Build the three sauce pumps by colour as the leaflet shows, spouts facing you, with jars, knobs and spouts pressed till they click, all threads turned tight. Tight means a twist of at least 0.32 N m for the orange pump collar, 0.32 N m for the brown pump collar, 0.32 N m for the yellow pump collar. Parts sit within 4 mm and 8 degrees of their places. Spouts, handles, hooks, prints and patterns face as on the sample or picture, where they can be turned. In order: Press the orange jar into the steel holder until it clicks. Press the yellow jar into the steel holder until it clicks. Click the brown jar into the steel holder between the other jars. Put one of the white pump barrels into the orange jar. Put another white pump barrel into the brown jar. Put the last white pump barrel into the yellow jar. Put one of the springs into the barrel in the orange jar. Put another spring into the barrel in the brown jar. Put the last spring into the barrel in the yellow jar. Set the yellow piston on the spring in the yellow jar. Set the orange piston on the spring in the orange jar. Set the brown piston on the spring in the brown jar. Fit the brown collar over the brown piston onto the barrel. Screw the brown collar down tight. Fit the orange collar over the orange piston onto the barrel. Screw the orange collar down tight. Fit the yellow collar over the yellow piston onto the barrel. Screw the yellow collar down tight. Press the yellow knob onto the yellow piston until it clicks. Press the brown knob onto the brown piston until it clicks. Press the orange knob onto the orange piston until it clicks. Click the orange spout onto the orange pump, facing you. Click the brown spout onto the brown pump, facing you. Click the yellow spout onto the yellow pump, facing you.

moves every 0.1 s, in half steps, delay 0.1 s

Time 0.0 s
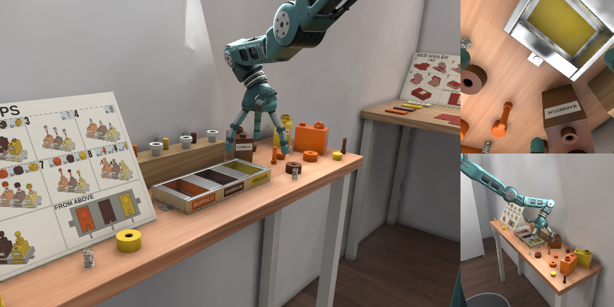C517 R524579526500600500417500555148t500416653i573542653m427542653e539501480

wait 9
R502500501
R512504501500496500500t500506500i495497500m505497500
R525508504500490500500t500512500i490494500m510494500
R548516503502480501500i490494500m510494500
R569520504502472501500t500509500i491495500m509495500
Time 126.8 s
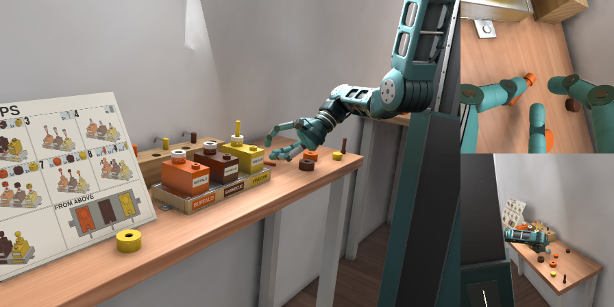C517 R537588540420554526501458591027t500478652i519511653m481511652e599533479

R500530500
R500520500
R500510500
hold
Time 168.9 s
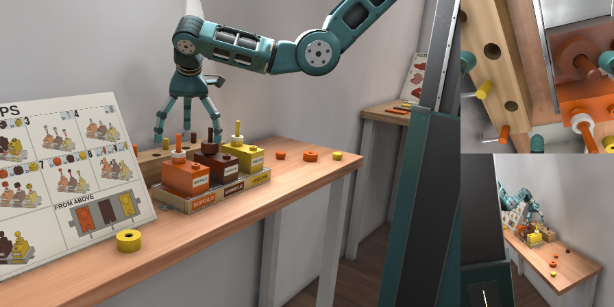C517 R480567499500600500512500401139t500422653i568539652m433539653e547514476

hold
hold
hold
R517500490t500507500i495497500m504497500
R535500483500498500500t500512500i490494500m509495500
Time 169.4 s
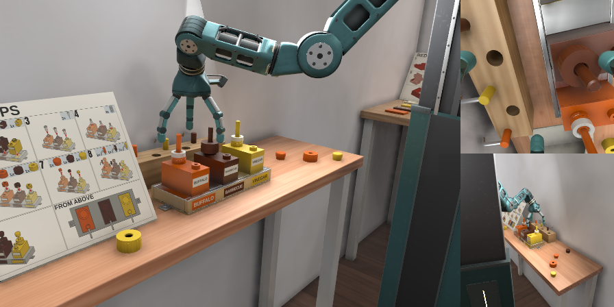C517 R481567500500600500512500401139t500422653i568539652m433539653e549515476

R537500480500486500500t500512500i489494500m510494500
R528500483500472500500t500508500i490494500m509495500
R524502485500464500500t500504500i489494500m510494500
R522504487500462500500t500503500i489494500m510494500
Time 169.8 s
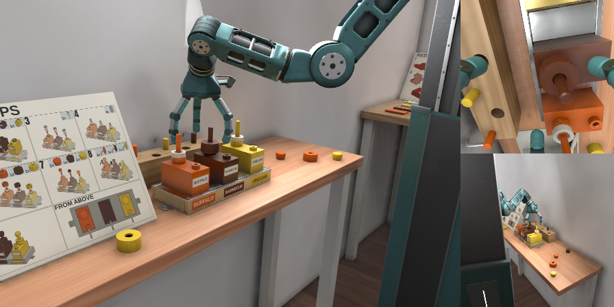C517 R487567497500600500521500402115t500434653i557533652m442533653e556521475

R522508491500462500500t500505500i489494500m510494500
R519512494500462500500t500507500i489494500m510494500
R517514498500462500500t500509500i489494500m510494500
R513514500500464500500t500509500i490494500m510494500
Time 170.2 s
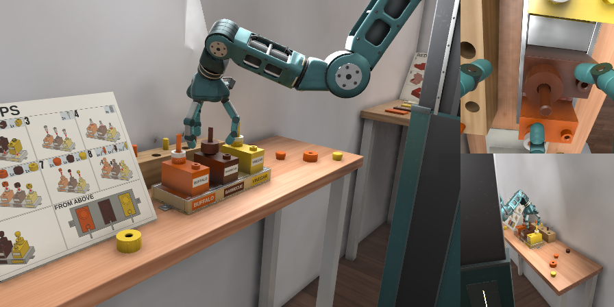C517 R492568495500600501547501412093t500440653i544526652m454527653e564525474

R507512500500464500500t500509500i490494500m510494500
R502510501500462500500t500509500i495497500m510494500
R498506499500462500500t500512500i496497500m505497500
R500502500500466500500t500512500i497498500m505497500
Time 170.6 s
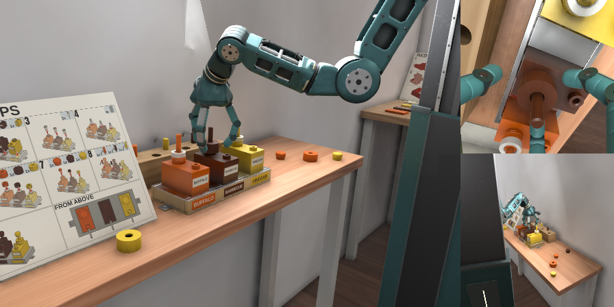C517 R493570495500600501568501427068t500451653i533519652m466520653e570527475

R500500500499478502500i499500500m501499500
Rt500503499i494496499m507496498
Rt500503500i499499500m501499500
Rt500503499i497499499m503498499
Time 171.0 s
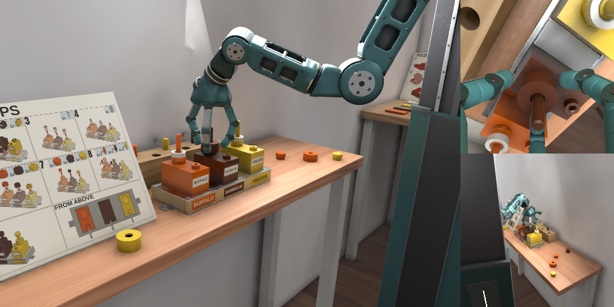C517 R493571495499600500580501440055t500462653i531518652m470517653e571528475

Rt500507498i494497498m506497498
Rt500501500i500500501m499500500
Rt500500501i502501501m497502501
R503500500
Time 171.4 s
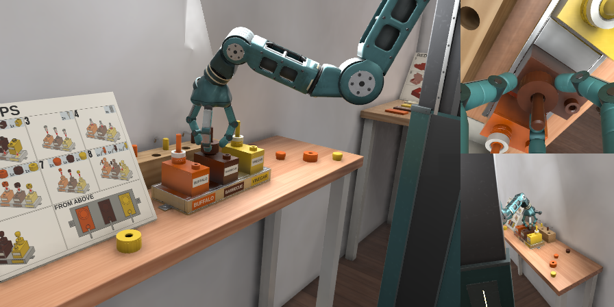C517 R493571495499600500580501439045t500467651i526515651m475515651e571528475

hold
hold
hold
Rt500506500i496497500m504497500
hold
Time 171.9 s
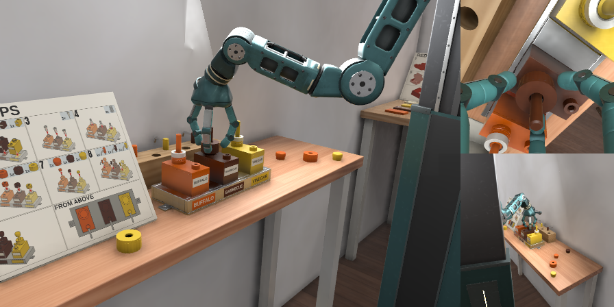C517 R493571495499600500579501439052t500466653i529517652m470517653e572528475

Rt500506500
Rt500504500i496497500m505497500
R500500500498502499500t500504499i497498499m503498499
Rt500510496i489493495m511493495
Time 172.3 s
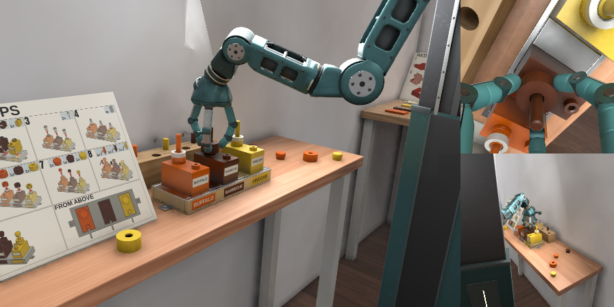C517 R493571495499600500579501439041t500471653i525514653m475515653e572528475

R500500500500504500500t500516492i481489490m519489490
R501500498500506500500t500517492m519489490
R501498498500508500500t500517493i481489490m520488490
R500498500500516500500i480488490
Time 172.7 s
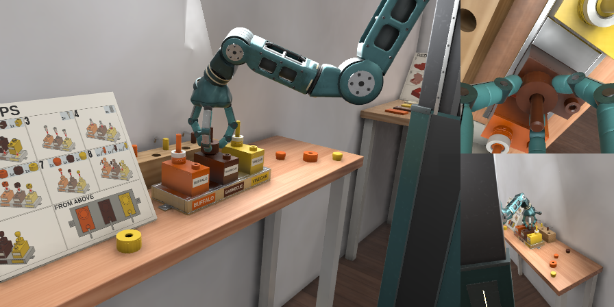C517 R493571495500600500577500437038t500473652i523513651m477514651e571528475

R501498498500542500500t500518493m520488490
R501498498501572498500
R500498500501588498500
R500498500500590500500
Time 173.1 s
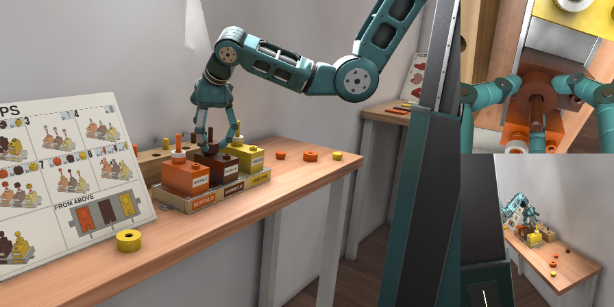C517 R493571495500600500552500414037t500473652i522513651m476514651e568527474

R500498500502592501500
R498498499500592500500
R501498498501594498500
R499498502501588498500
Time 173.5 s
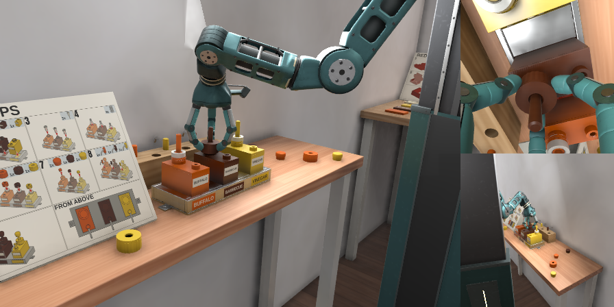C517 R493571494499600500494500400037t500473652i523513651m476514652e559523473

R500498500501560498500
hold
hold
hold
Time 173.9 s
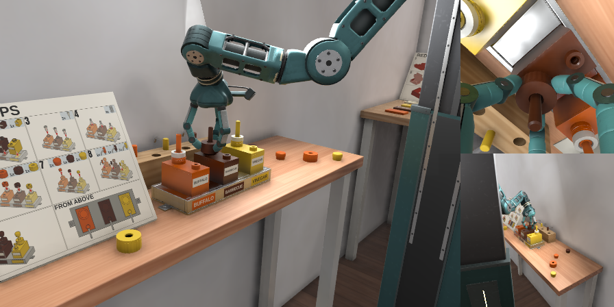C517 R493571494500600501463501407037t500473652i522513651m476514652e553518474

hold
Rt500513494i486491493m516490492
R502496501t500505498i495497498m506496498
Rt500499500i501500500m499500500
Rt500499500i501501500
Rt500498500i502501500m499501500
Rt500498500i502501500m499501500
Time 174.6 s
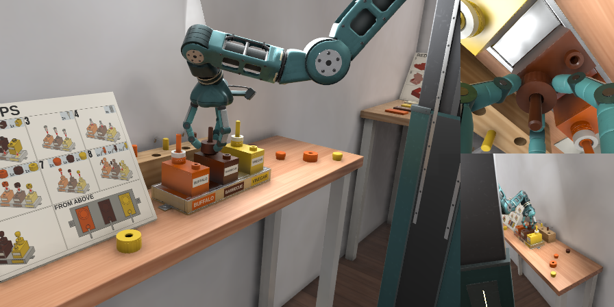C517 R493571494500600501462501408041t500471652i524514652m474515652e552518474

Rt500494500i505503500m496502500
Ri505503500m495503500
R498496499m496502500
R498480499t500498500m498501500
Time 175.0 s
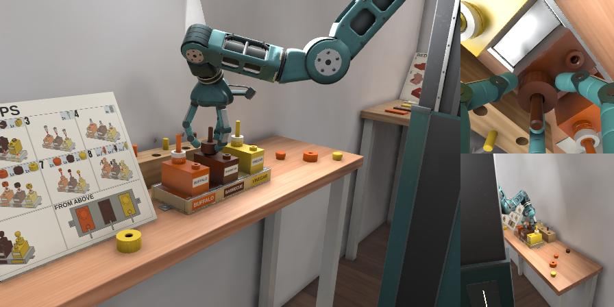C517 R494571495500600501461501408050t500466652i528516652m471517652e552518474

R500462500499498502500
R502458507499492502500i501501500
R507464520500486503500
R517476545502482501500
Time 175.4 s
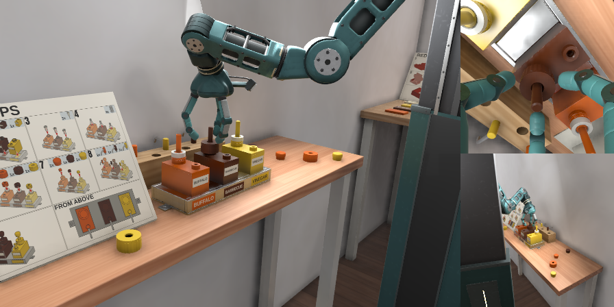C517 R493565495499600500463500407054t500464652i530517652m469518652e552518474

R531488565500482500500
R551500578500486500500
R569508579500492497500
R572512571500498497500
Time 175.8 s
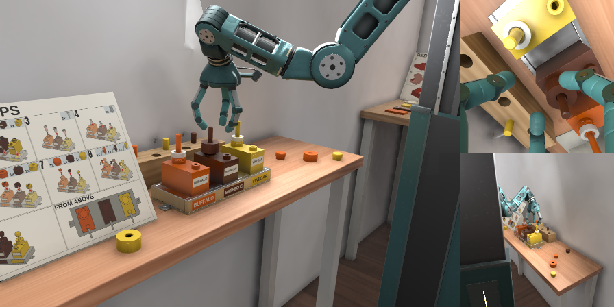C517 R499561507499600500474500404055t500464652i531518652m469518652e558522479

R568514566501502498500
R563520567
R563522569500502500500
R573526569500500500500
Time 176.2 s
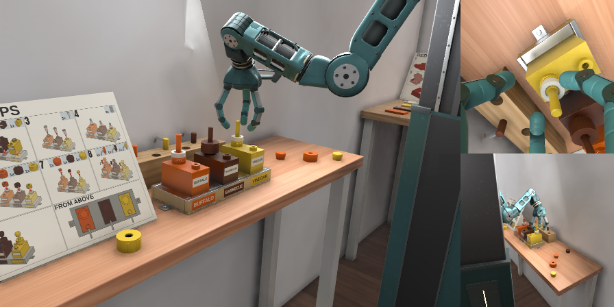C517 R513564521500600500474500403055t500464652i531518652m469518652e568526483

R585528566500498500500
R595530560501496498500
R595530556501494498500
R595532553502494501500
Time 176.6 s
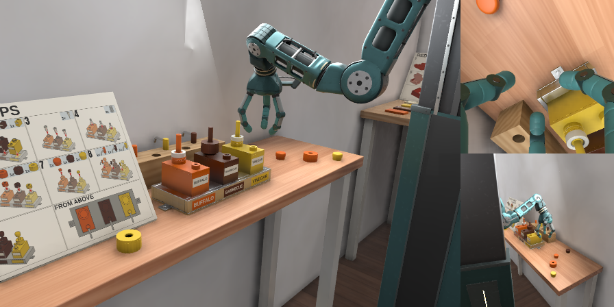C517 R530570535500600499475499403055t500464652i531518652m469518652e579530485

R595532553502494501500
R595532553501494498500
R595532553501494498500
R593536549501494498500
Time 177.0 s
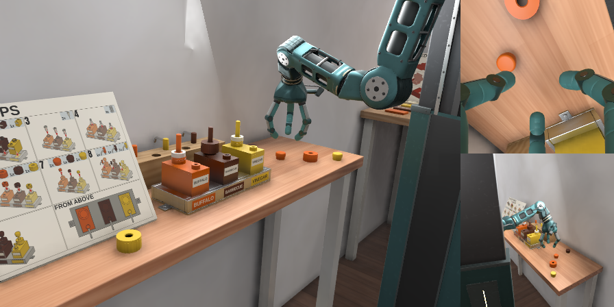C517 R549577547500600500479500402055t500464652i531518652m469518652e590532483

R584538545503492500500
R562540531
R536534519502496501500
R515522506
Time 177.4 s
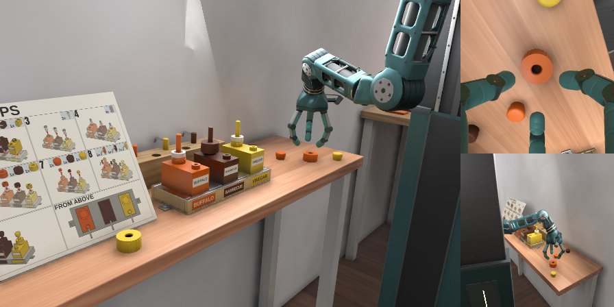C517 R566584556500600500484500401055t500464652i531518652m469518652e595533481

hold
R500500500
hold
hold
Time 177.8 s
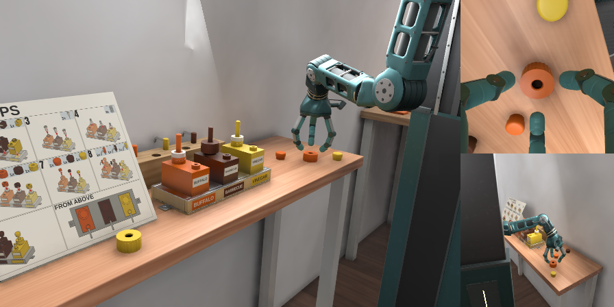C517 R568587557500600500485500401055t500464652i531518652m469518652e596533481

hold
hold
R499498502
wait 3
R500510500
R501520498498498499500
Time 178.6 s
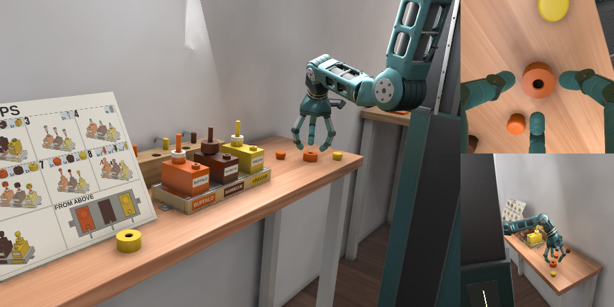C517 R568587557500600500485500401055t500464652i531518652m469518652e596533481

R501528498
R500530500
R500526500
R500518500
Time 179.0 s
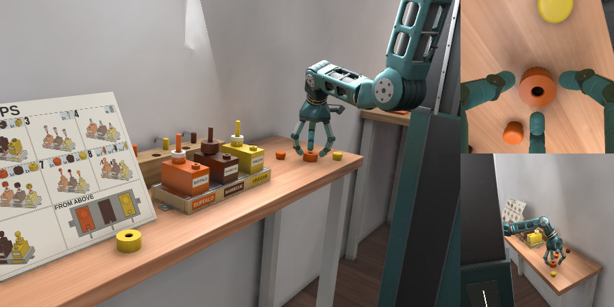C517 R568592557500600500486500401055t500464652i531518652m469518652e596533481

R500510500
hold
hold
hold
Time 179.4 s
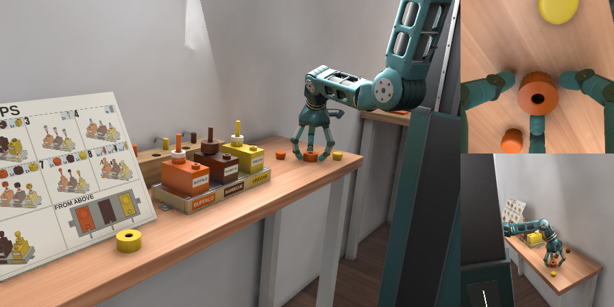C517 R568594557500600500486500401055t500464652i531518652m469518652e596533481

Rt500505500i497498500m504498500
hold
Rm504498500
Rt500505500i497498500m504498500
Ri497498500m504498500
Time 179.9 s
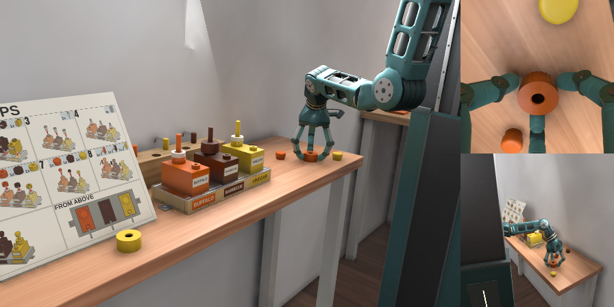C517 R568594557500600500486500401047t500469652i528516652m473516652e596533481

hold
Ri500500501m501500500
Rt500504499i496498499m505497498
Rt500508497i491495497m510494496
Rt500510496i488493495m512493495
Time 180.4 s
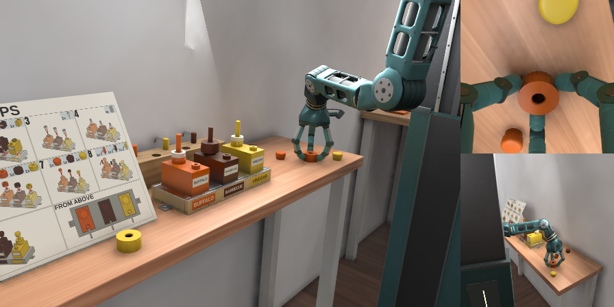C517 R568594557500600500486500401041t500472652i526515652m475514652e596533481

hold
Rt500508497i490494496
hold
hold
R498482499
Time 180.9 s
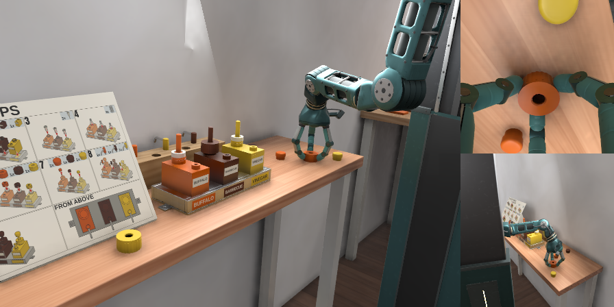C517 R568594557500600500486500401038t500474652i525514652m476514652e596533481

R495462494
R480450480501498498500
R463450463501496498500
R446452445500494500500
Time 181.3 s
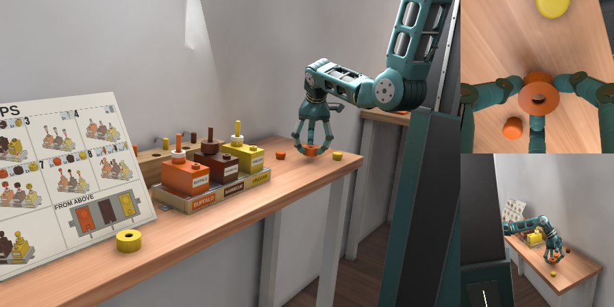C517 R566588555500600500486500401038t500474652i525514652m476514652e596533480

R435456434499494502500
R429458427497492500500
R428460426498492499500
R428460426500492500500
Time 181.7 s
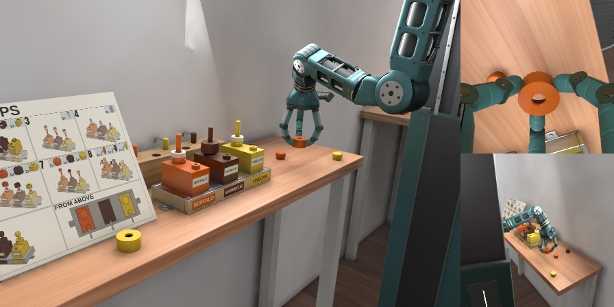C517 R554579542500600500491500400038t500474652i525514652m476514652e596533477

R428460426499492502500
R429460425497492500500
R429462425497494500500
R427462423499494502500
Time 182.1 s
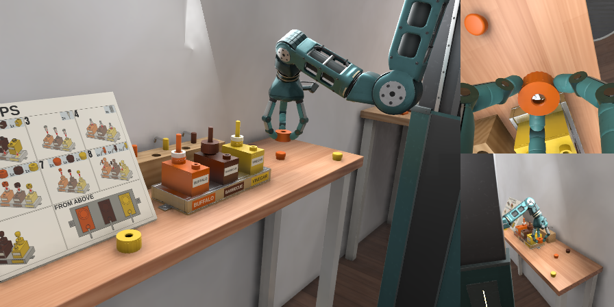C517 R540571527501600501496501400038t500474652i525514652m476514652e593533476

R427462423500492500500
R429460425498492499500
R428460426498492499500
R424462428497492500500
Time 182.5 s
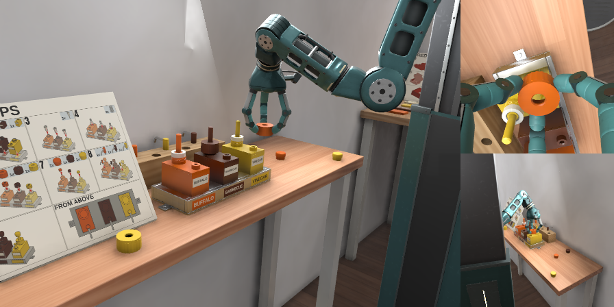C517 R525563511501600501501501400038t500474652i525514652m476514652e583531476

R421464431499490502500
R419466435499490502500
R417468438500490500500
R411472439498490499500
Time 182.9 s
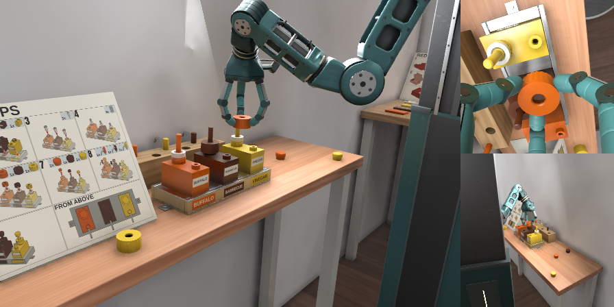C517 R509555497500600501508501400038t500474652i525514652m476514652e569527474

R409478442497490500500
R407484444499490502500
R409490445499490502500
R417500451499490502500
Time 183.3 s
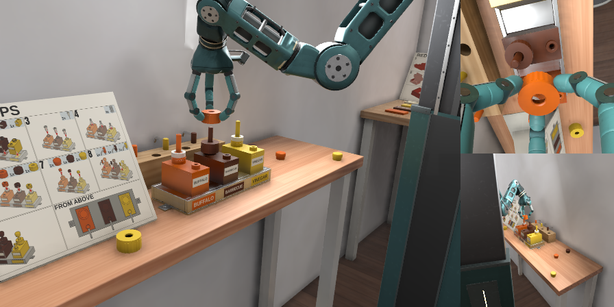C517 R491551484501600500515500401038t500474652i525514652m476514652e554519469

R433512460499490502500
R458524476
R481528488500496503500
R496520499
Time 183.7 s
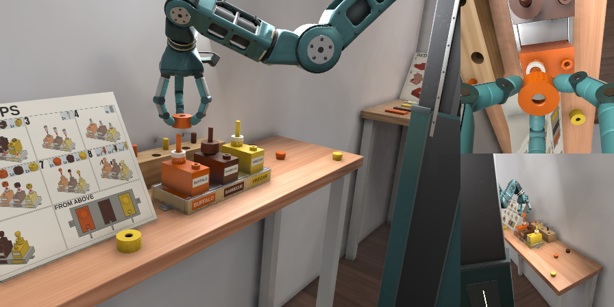C517 R477553476501600500521500402038t500474652i525514652m476514652e544511465

hold
hold
hold
R502508501
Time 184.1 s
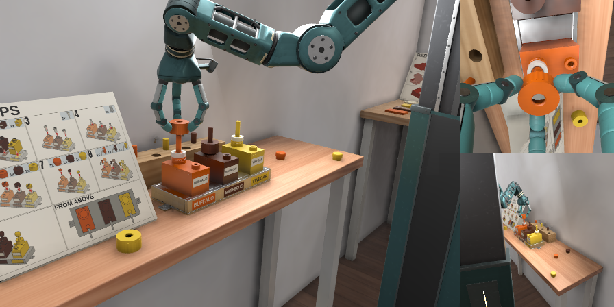C517 R476555475500600500522500402038t500474652i525514652m476514652e544512465

R502518501
R502534501
R500544500
R500550500
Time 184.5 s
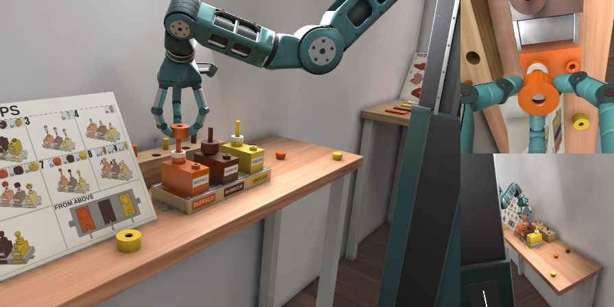C517 R477559476500600500522500402038t500474652i525514652m476514652e545513465

R500550500
R500536500
R502520501
R500508500500500500500
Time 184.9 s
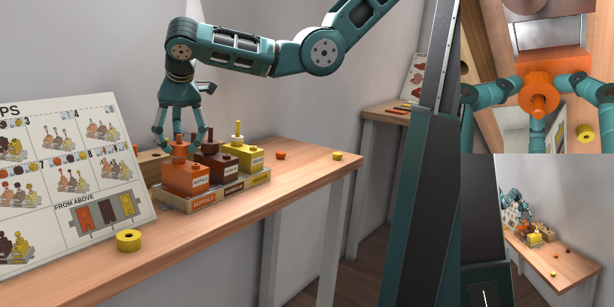C517 R477568476500600500522500402038t500474652i525514652m476514652e546513465

hold
hold
hold
hold
R502498501500546500500
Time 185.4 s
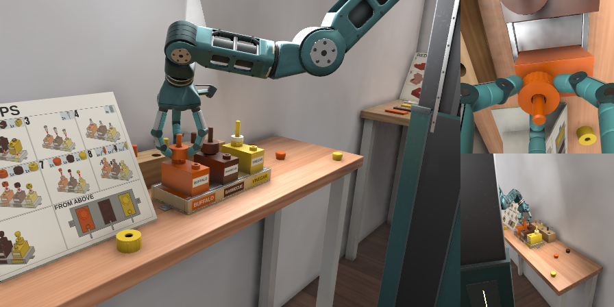C517 R476569476500600500522500402038t500474652i525514652m476514652e546513465

R502498501500584500500
R502498501501570498500
hold
hold
